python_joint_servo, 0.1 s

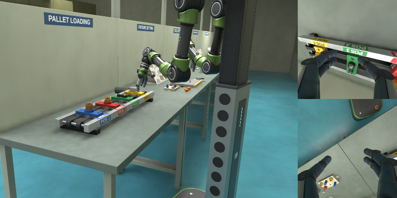R joints 23 3 120 -42 -108 -120, 401 -436 256, 0 0 -100, 21 98 0, 80, tips 0 -49 145, 12 48 147, -12 48 147. L joints -24 2 108 -28 -111 -57, 493 80 176, 33 -23 -92, -19 94 -30, 50, tips 0 34 145, 12 -33 147, -12 -33 146. Torso joints 835. Base. Camera -589 1424 525, 58 -78 -24, -79 -61 3
right.servo_j([0.409, 0.047, 2.103, -0.726, -1.885, -2.095])
right.gripper.move(0.080)
right.move_thumb(0.000, -0.049, 0.145)
right.move_index(0.012, 0.048, 0.147)
right.move_middle(-0.012, 0.048, 0.147)
left.servo_j([-0.417, 0.030, 1.883, -0.493, -1.931, -0.990])
left.gripper.move(0.050)
left.move_thumb(0.000, 0.034, 0.145)
left.move_index(0.012, -0.033, 0.147)
left.move_middle(-0.012, -0.033, 0.146)
torso.move(0.835)
base.move(0.000, 0.000, 0.000)

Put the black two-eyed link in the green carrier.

finish()
